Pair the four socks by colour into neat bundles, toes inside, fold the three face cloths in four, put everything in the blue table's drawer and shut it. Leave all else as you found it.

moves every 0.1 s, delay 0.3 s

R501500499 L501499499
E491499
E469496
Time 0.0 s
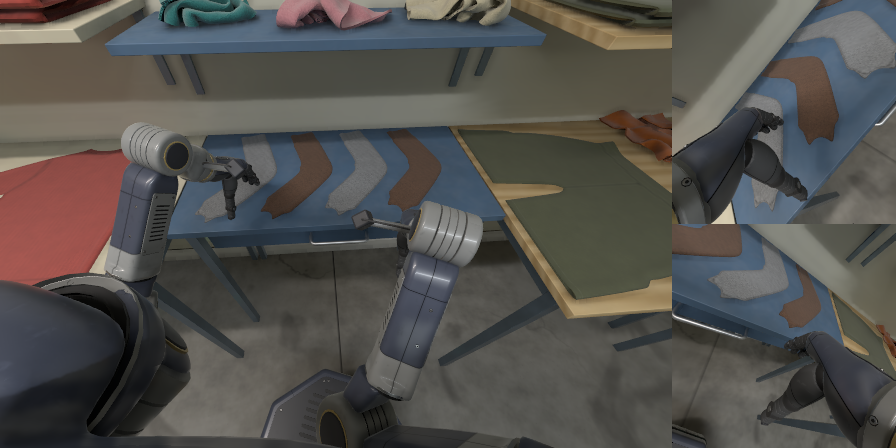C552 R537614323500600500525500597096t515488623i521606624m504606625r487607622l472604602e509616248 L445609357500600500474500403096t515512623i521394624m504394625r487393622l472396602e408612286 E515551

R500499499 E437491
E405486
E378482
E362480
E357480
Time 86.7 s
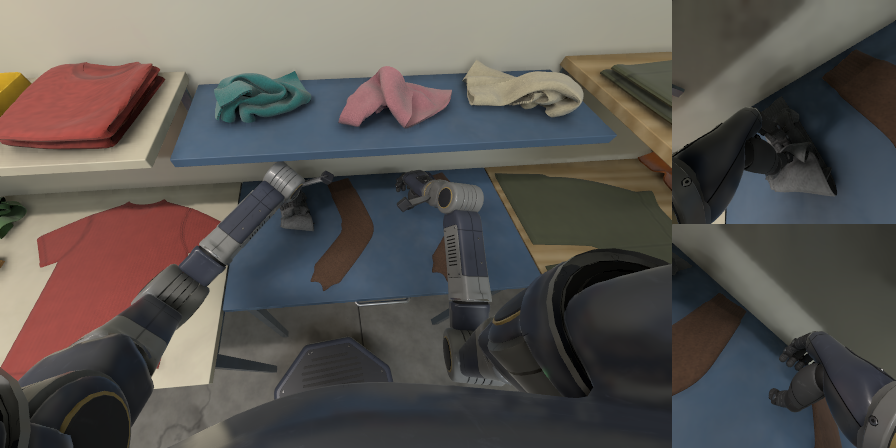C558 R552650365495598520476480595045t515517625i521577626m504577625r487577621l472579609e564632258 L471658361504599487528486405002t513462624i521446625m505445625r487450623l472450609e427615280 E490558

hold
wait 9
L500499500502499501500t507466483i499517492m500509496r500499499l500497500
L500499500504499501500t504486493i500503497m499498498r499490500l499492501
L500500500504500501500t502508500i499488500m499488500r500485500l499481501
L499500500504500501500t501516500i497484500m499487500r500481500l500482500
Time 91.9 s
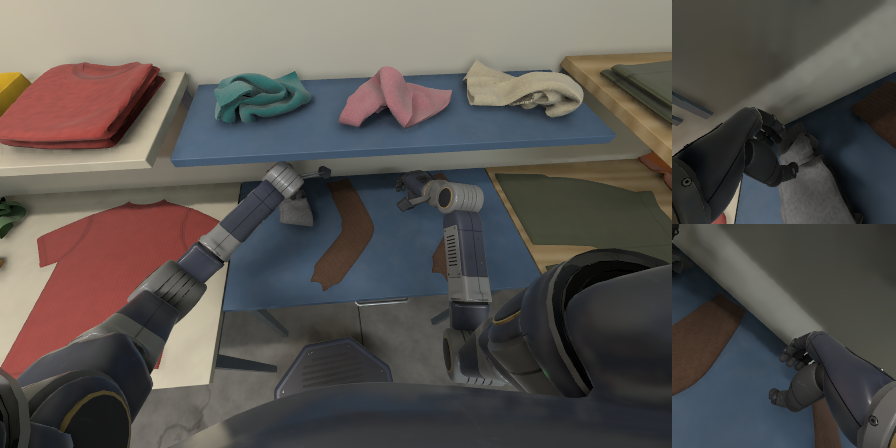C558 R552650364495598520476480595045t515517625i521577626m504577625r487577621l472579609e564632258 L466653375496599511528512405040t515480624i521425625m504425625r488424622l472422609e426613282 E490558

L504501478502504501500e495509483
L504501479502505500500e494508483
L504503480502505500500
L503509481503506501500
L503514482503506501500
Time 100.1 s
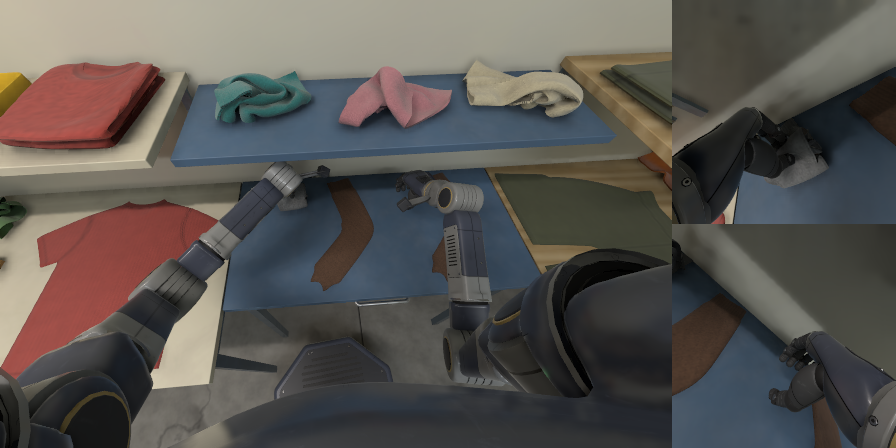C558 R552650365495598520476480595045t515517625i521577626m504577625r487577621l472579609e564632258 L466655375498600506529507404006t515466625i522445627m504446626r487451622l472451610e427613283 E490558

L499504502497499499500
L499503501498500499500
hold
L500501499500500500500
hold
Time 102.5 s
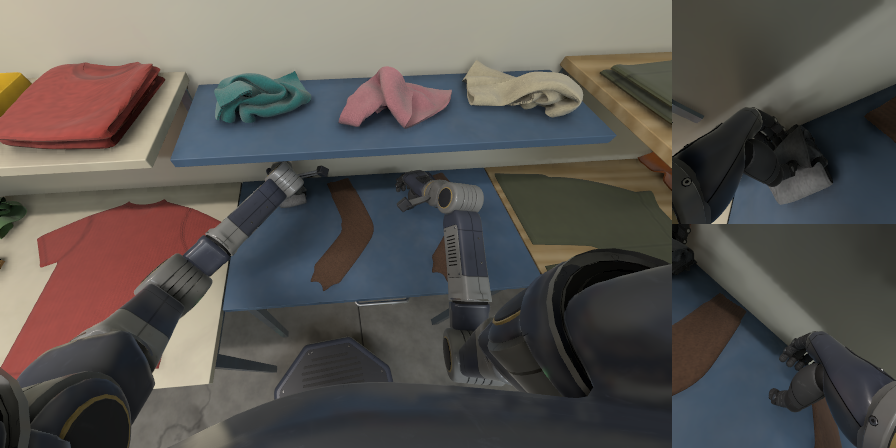C558 R552650365495598520476480595045t515517625i521577626m504577625r487577621l472579609e564632258 L464658383494598517530518406029t515476624i521432625m504432625r488433622l472431609e429612284 E490558

L498499505506500502500t500496499i500504499m500502500r500503500l500503500
L498499504505500502500t500500501i500503500r500503500
L499499502504500501500t500502501i500502500m500500501l501502500
Lt500503501i500501500r500502500l501502500
Lt500503501i500501500r500502500
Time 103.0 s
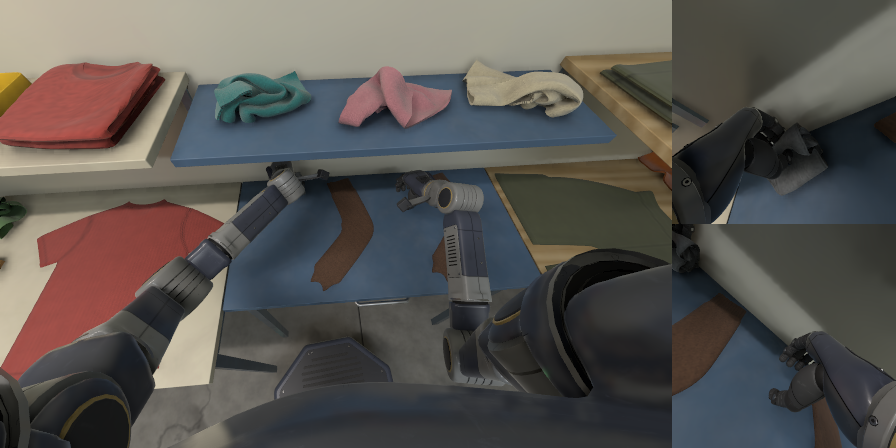C558 R552650365495598520476480595045t515517625i521577626m504577625r487577621l472579609e564632258 L463657386492596526529527408008t516459621i521435624m504436624r488435622l472433609e429613283 E490558

Lt500503501i500500501
Lt500503501
Ll500501500
L499497499t499502501r500501500
L499492499502500500500t499502501
L500486497503500501500e495499500
L500480494504500502500m500501500l500501500e494499499
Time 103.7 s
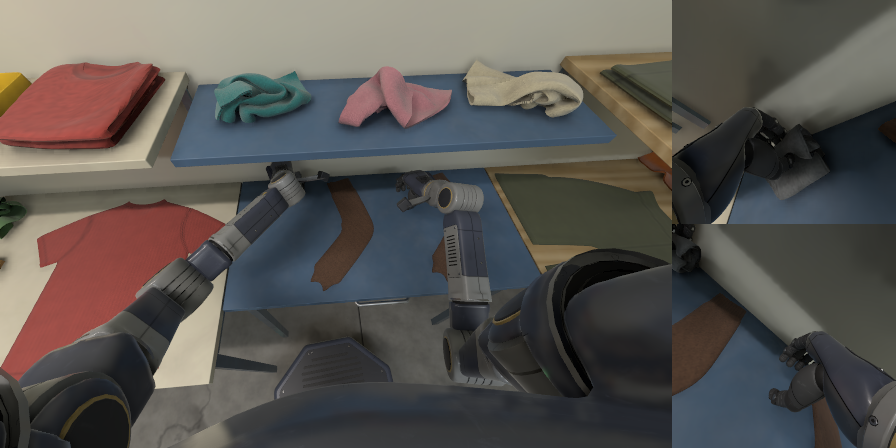C558 R552650365495598520476480595045t515517625i521577626m504577625r487577621l472579609e564632258 L462657387490595530529531410015t516465623i521435626m504436625r488439622l473437609e429614283 E490558

L499478490504501501500r500501500
L497483482500503500500
L494487472497506499500
L493490464495510499500t500505500i500499500m500497500r500493500l500493500
L493492460494512499500t500506500i500498500m500496500r500491500l500491500e480511469
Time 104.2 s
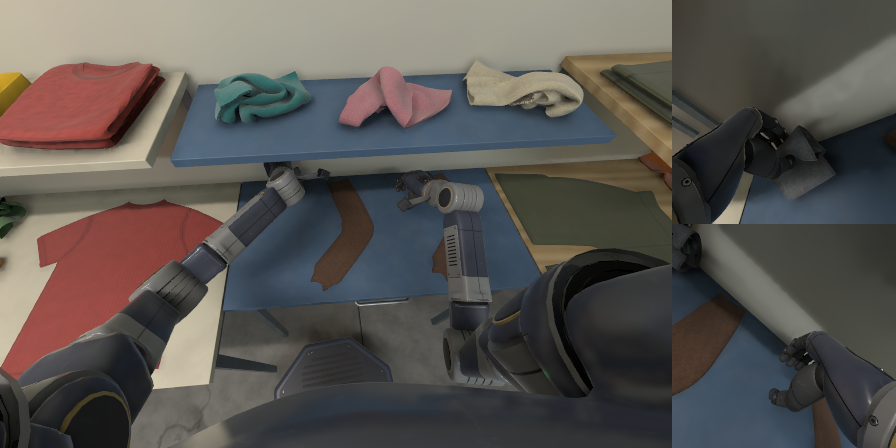C558 R552650364495598520476480595045t515517625i521577626m504577625r487577621l472579609e564632258 L462650386489593534528536411017t515468624i521435626m504436625r488440622l473438609e426614281 E490558

L494494458494512499500e482509468
L497496459494512499500l500497500e487509468
L500497461494512499500i500499500e491508472
L502498463494512500500e493506474
L502498463494511500500e495505475
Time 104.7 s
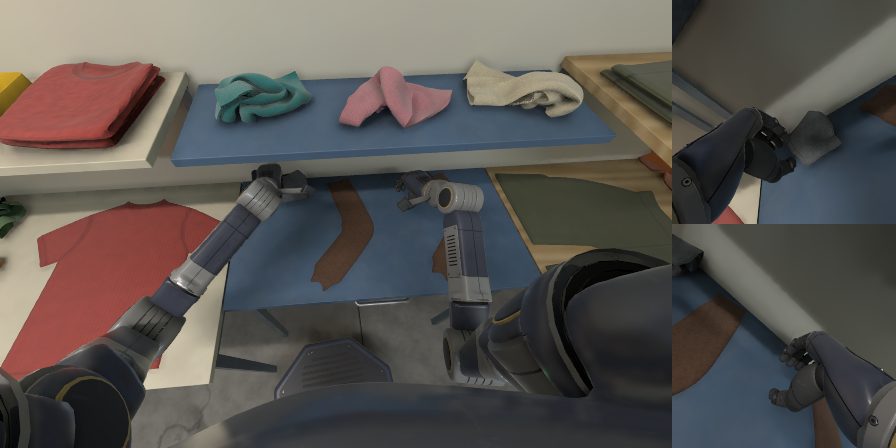C558 R552650365495598520476480595045t515517625i521577626m504577625r487577621l472579609e564632258 L459644366496596529512529405024t515472624i521434626m504433625r488433622l473431609e417620265 E490558

L502498463494511500500e495504476
L502499463495512501500e495503476
L503499463495512501500e494501477
L503500462494512501500e492499478
L502500464495512501500e490496480
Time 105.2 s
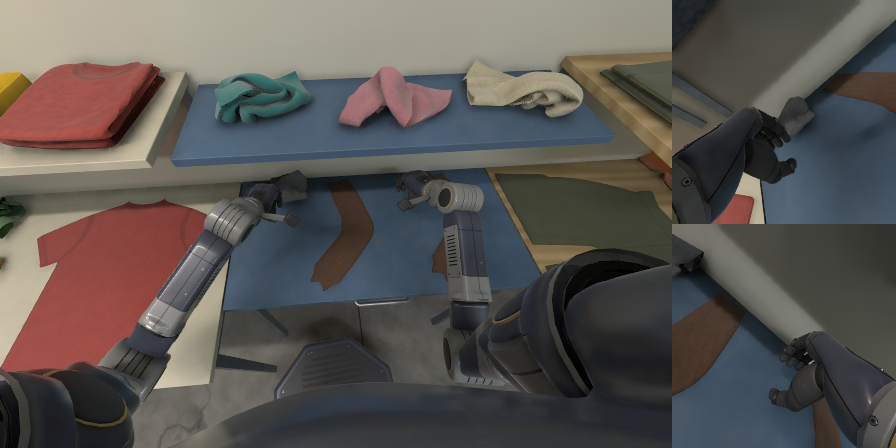C558 R552650365495598520476480595045t515517625i521577626m504577625r487577621l472579609e564632258 L460642345502598519491519402026t515473624i521433626m504433625r488432622l473430609e414624249 E490558

L501500468495511501500
L501501475496508501500
L501501483497505501500
L501500490498503500500
hold
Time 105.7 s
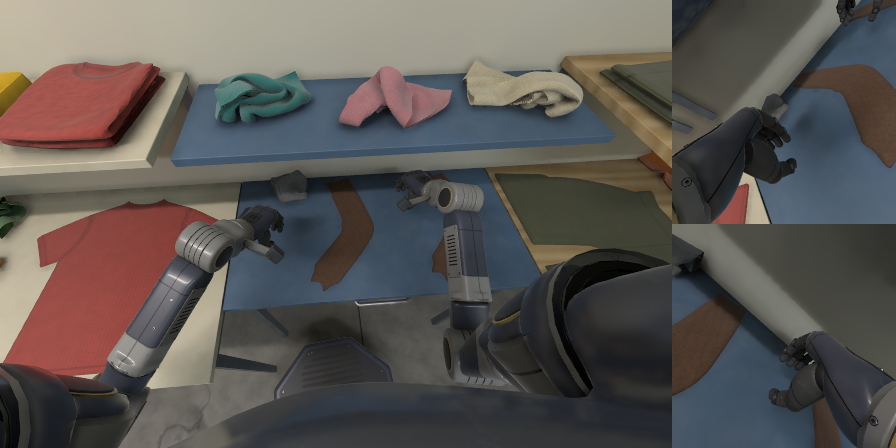C558 R552650365495598520476480595045t515517625i521577626m504577625r487577621l472579609e565632258 L461642328503599512471512405026t515473624i521433626m504433625r488432622l473430609e409624237 E490558

hold
hold
B500496500
B499486500
L501500499 B498471500
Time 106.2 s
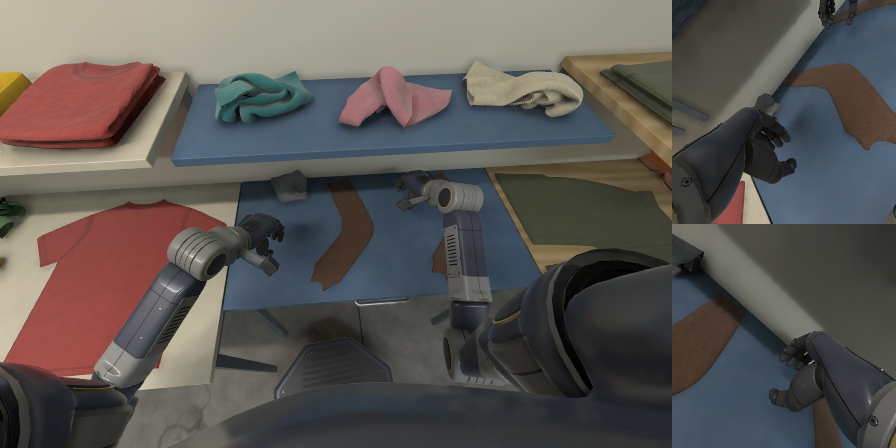C558 R552650365495598520476480595045t515517625i521577626m504577625r487577621l472579609e565632258 L462642321503600508465508407026t515473624i521433626m504433625r488432622l473430609e407622235 E490558

B496458500
B496449500
B496445500
B496446500
B496452500
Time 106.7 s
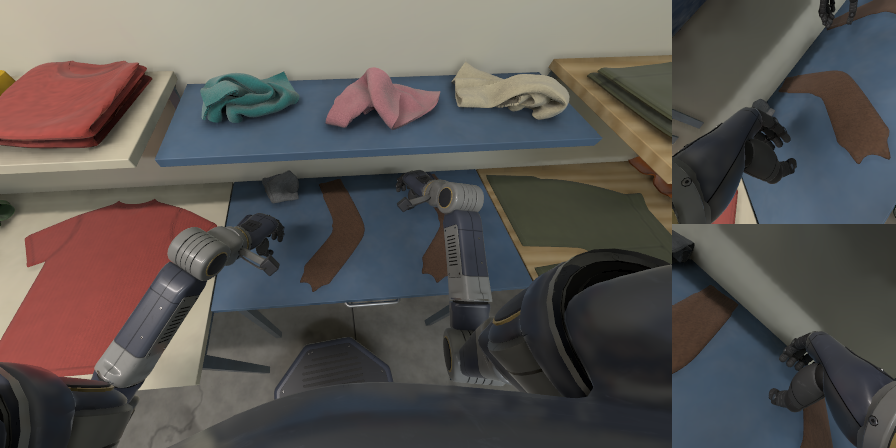C558 R553649365495598520476480595045t515517625i521577626m504577625r487577621l472579609e567632258 L463642321504600508465508407026t515473624i521433626m504433625r488432622l473430609e410622235 E490558

B497461500
B498474500
B499489500
hold
hold
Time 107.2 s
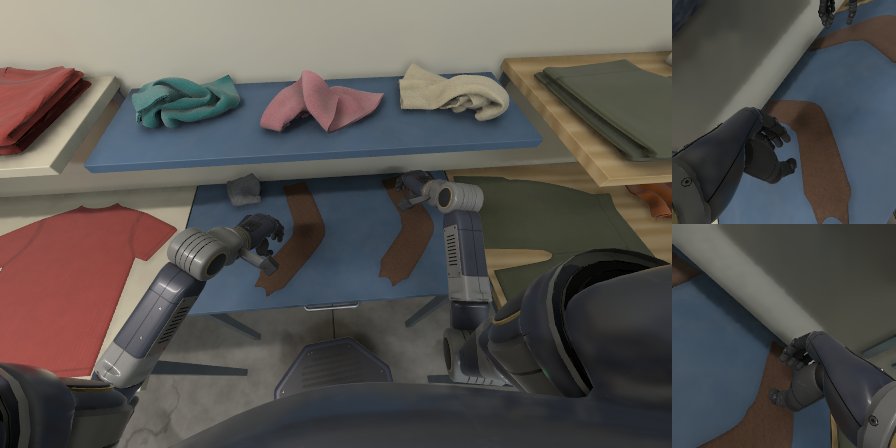C558 R551650365494598520476480595045t515517625i521577626m504577625r487577621l472579609e565632258 L461642321503600508465508407026t515473624i521433626m504433625r488432622l473430609e408622235 E490558

hold
hold
hold
hold
hold
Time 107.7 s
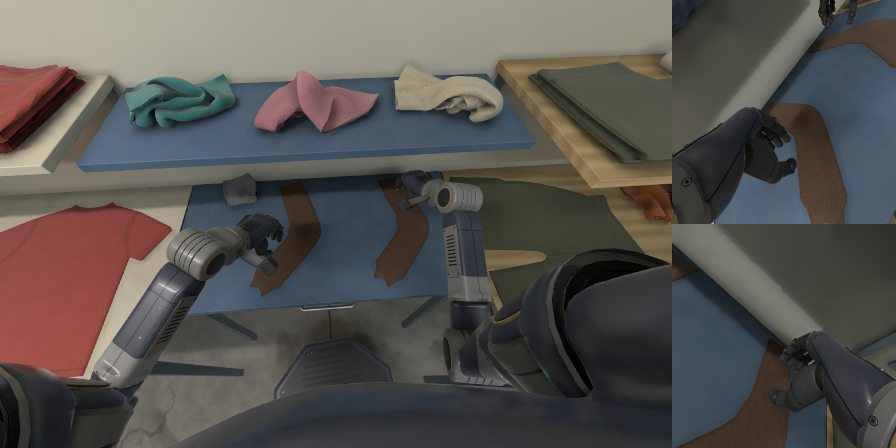C558 R552649365495598520476480595045t515517625i521577626m504577625r487577621l472579609e566632258 L462642321504600508465508407026t515473624i521433626m504433625r488432622l473430609e408622235 E490558

hold
hold
Rt500504500i500496500m500496500r500497500l500497500 L504500498t500504500i500497500m500497500r500497500l500497500
Rt501506499i500497499m500498499r500496500l500496500 L509500497500501500500t500509500i500492500m500492500r500492500l500491500
R501499500t501518497i500491499m500495499 L516500495500502500500i500492500l500492500
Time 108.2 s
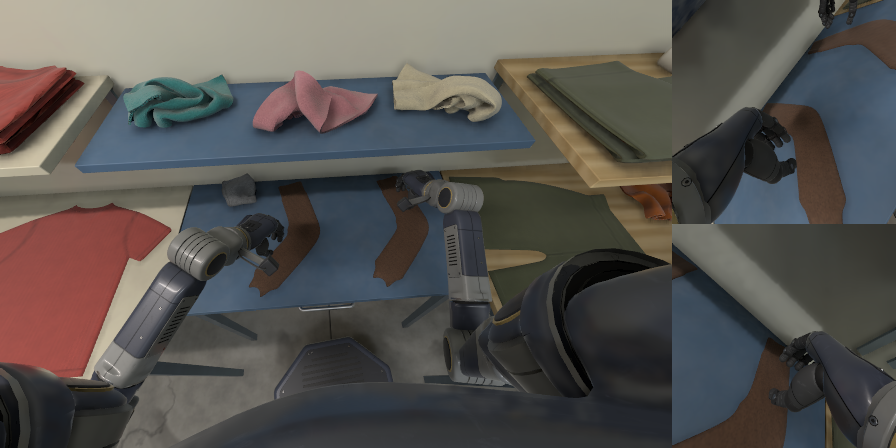C558 R552650365495598520476480595045t515517625i521577626m504577625r487577621l472579609e565632258 L462642321503600508465508407026t515473624i521433626m504433625r488432622l473430609e407622235 E490558

Rt500505500i500497500m500499500 L522501494499503500500
R500500501t501513497i500492499m500496499 L528502493499504501500
R500501502t499492502i500502501m500500501 L531502493500504501500
R501500502 L532503492500504500500
R500500502499500500500t499490502 L532504493499504500500
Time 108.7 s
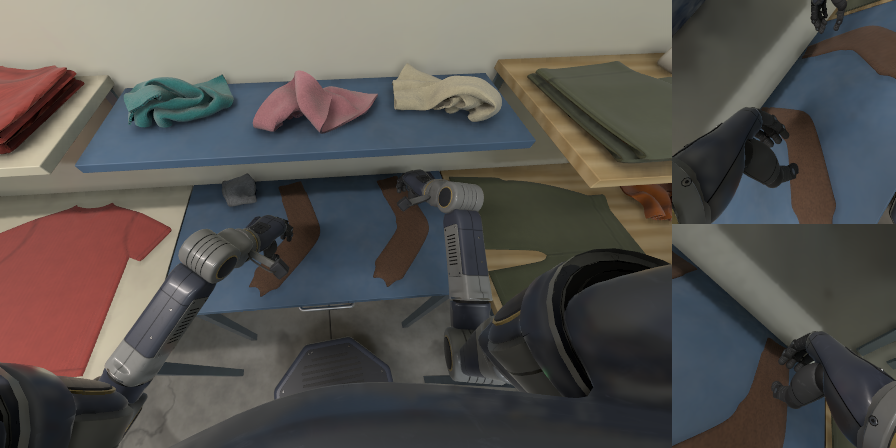C558 R552649365495598520476480595026t516529623i521570625m504572625r488573621l472575609e565632259 L468642320504600507462508408042t515481624i521425626m504425625r488424622l473422609e410624237 E490558

R500500502i500502500 L531505493499504500500
R500500503 L531506494500504500500
R499500503499500499500 L531506494500503500500
R499500503 L531506494500503500500
R500501504 L531507495500504500500
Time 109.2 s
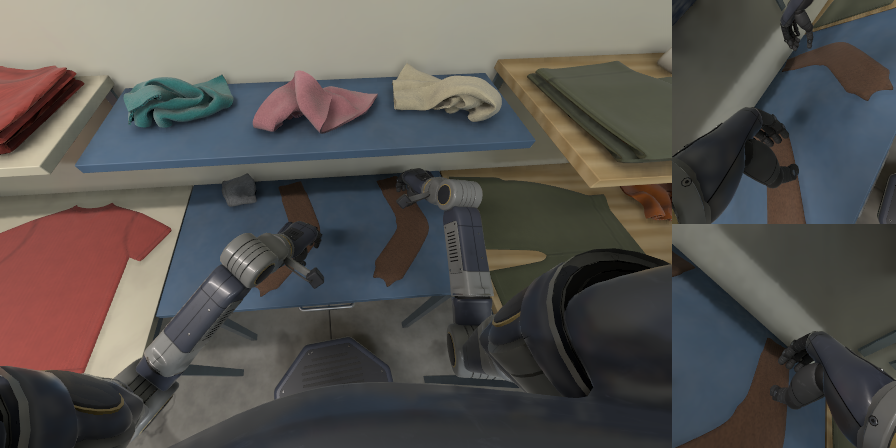C558 R552650367495598519476481595035t515522625i521572626m504572626r488573621l472575609e567632260 L486645316503600505455506411043t515482624i521424626m504425625r488424622l473422609e419628243 E490558

R500501504499500500500 L531507496500504500500
R499501504 L530507496500503500500
R499501505499500500500 L530507496501503500500
R499501505 L530508497501503499500
R499500504499500499500 L531508498500503499500
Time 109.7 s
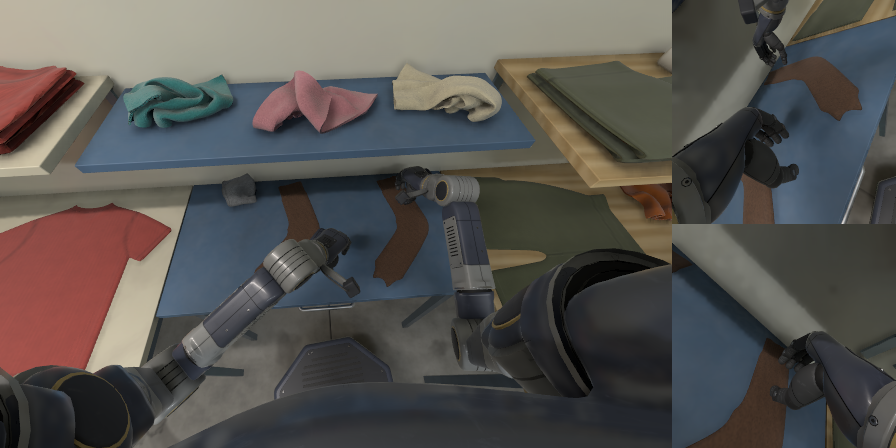C558 R552651369496598517476483596036t515521625i521572626m504572626r488573621l472575609e569631263 L503649314503600504449505414043t515482624i521424626m504425625r488424622l473422609e428630249 E490558

R499501505498501499500 L533509498500503500500e512492530
R498502506498500499500 L536509498501503500500e515491530
R497503507497500499500 L535511498501503499500e518492524
R497504507497500500500 L530512498500502499500e517493518
R498504507497500500500 L520513498
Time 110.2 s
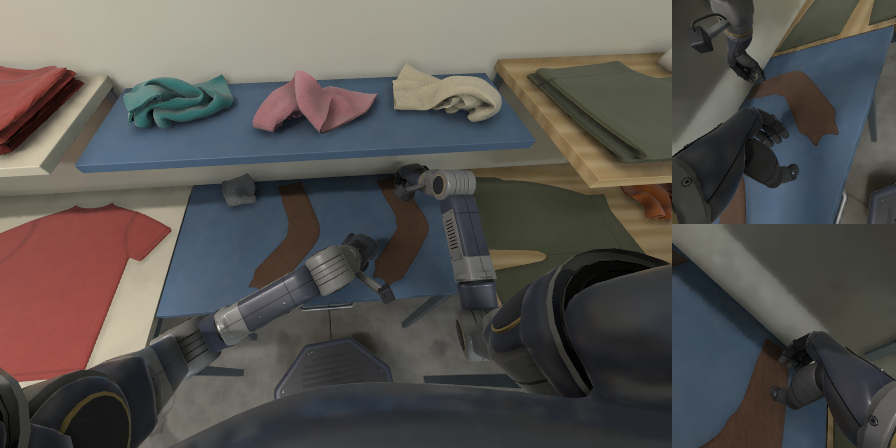C558 R552651372497599515476485596036t515521625i521572626m504572626r488573621l472575609e572629268 L519653312503600504445505417043t515482624i521424626m504425625r488424622l473422609e434627263 E490558

R498502506497500499500 L510514498
R498501504 L503512499
R499501502499500499500 L499509499
L498504499500501500500
L499501499
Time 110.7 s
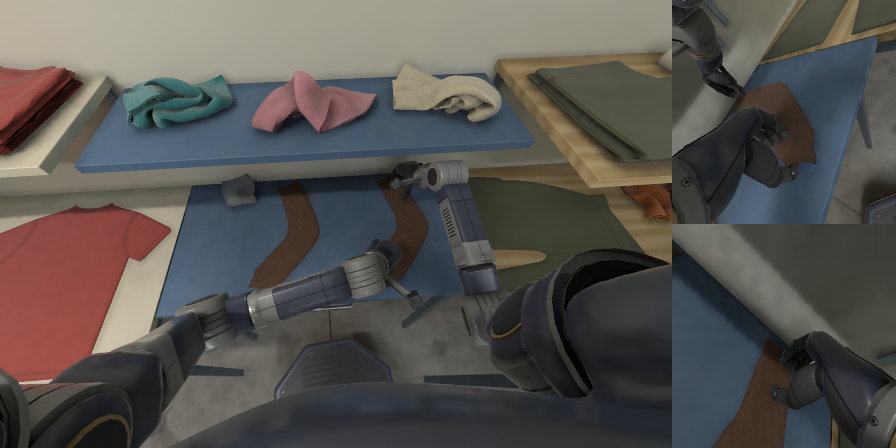C558 R551654376498600508476492597036t515521625i521572626m504572626r488573621l472575609e575626274 L534661312503600504442505419043t515482624i521424626m504425625r488424622l473422609e441624271 E490558

hold
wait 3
R498499499
R498499498
hold
R499499499
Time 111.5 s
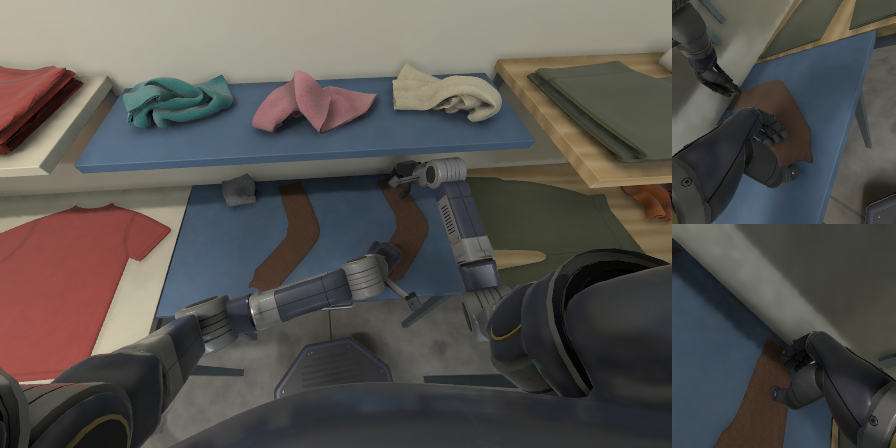C558 R551655377499600507476493597036t515521625i521572626m504572626r488573621l472575609e575626275 L535663312503600504441505419043t515482624i521424626m504425625r488424622l473422609e441625270 E490558

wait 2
L500500499
L500501499
L499501499
L499501499
L499502499
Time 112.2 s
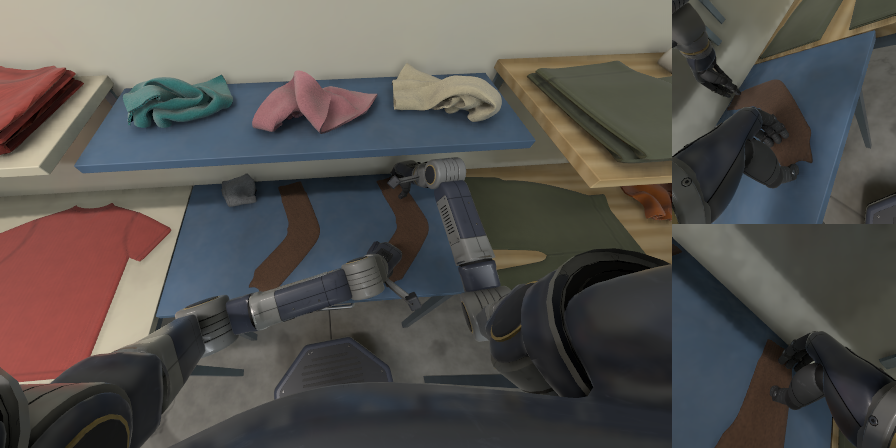C558 R550655377499600507476493597036t515521625i521572626m504572626r488573621l472575609e575626275 L535663312503600504441505419043t515482624i521424626m504425625r488424622l473422609e441625270 E490558

hold
hold
L499503499
hold
Lt501500501
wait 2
Lt500495500i500505500m500504500r500505500l500506500
L499502499t500494500
Li500506500m500504501r500506500
Lt500494500i500506500m500504501r500506500l500505500
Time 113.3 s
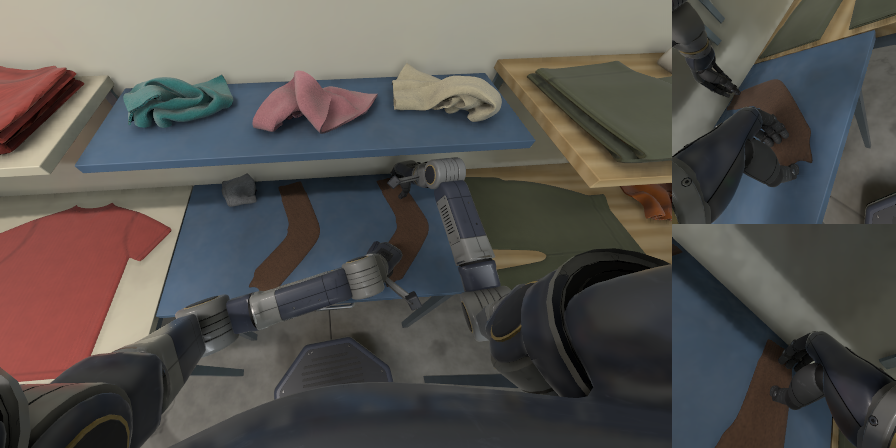C558 R550655377499600507476493597036t515521625i521572626m504572626r488573621l472575609e575626276 L535664312503600503441504419042t515482625i521424626m504425625r488424622l473422609e442625270 E490558

L500501500t500493499i500506500m500505500r500506500l500505500
Li500506500m500506500r500506500l500505500
Lt500493500i500506500m500506500r500506500l500505500
L499501499t500495500i500506500m500506500r500506500l500505500
Lt500495500i500506500m500506500r500506500l500505500
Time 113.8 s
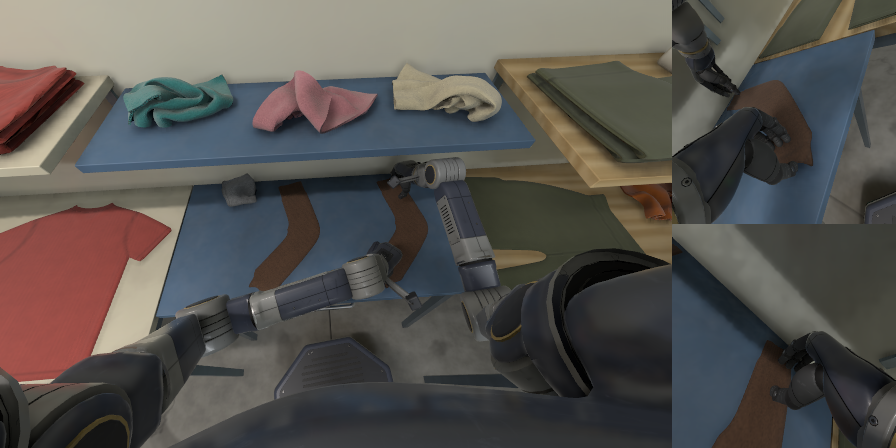C558 R550655377499600507476493597036t515521625i521572626m504572626r488573621l472575609e575626276 L535664312503600503441504419029t515476625i521434626m504432626r488434622l472431609e442625270 E490558

L499502499t500494500i500506500m500506500r500506500l500505500
Lt500494500i500506500m500506500r500506500l500505500
L499503499t500494500i500507500m500506500r500506500l500505500
Lt500492499i500507499m500506499r500506500l500505500
L499503499t500492499i500507498m500506499r500506499l500505500
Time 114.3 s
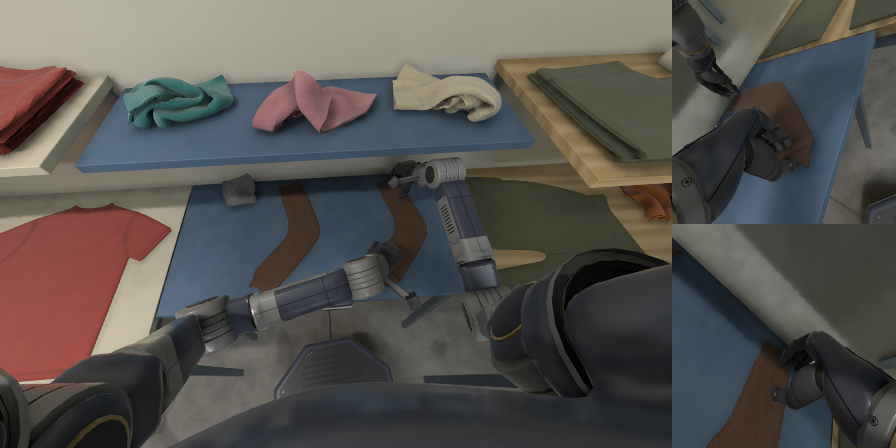C558 R550655377499600507476493597036t515521625i521572626m504572626r488573621l472575609e575626276 L535664312503600504441505420014t515470625i521442626m504441626r488443622l472439609e442625270 E490558

L499502499t500492499i500506498m500506499r500506499l501505500
L499502499t501493499m500505500l501505500
Lt501493499m500505500l500505500
Lt501493499
Lt502482494i499507497m500504498l500502500
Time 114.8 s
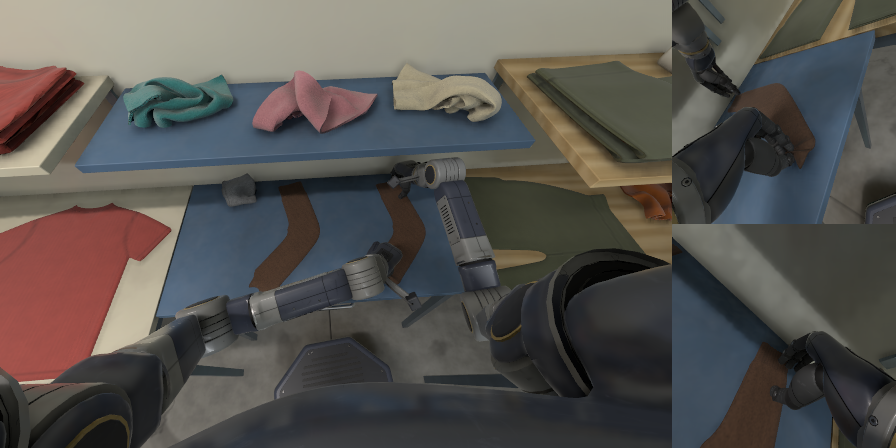C558 R550655377499600507476493597036t515521625i521572626m504572626r488573621l472575609e575626276 L535664312503600504441505420000t514464625i522450625m504449625r488452621l472447609e442625270 E490558

L499503499t504468485i498515493m501508495
Lt506458477i497521490m501511494
L499502499
Lm500511494
Li498521489
Li497521489
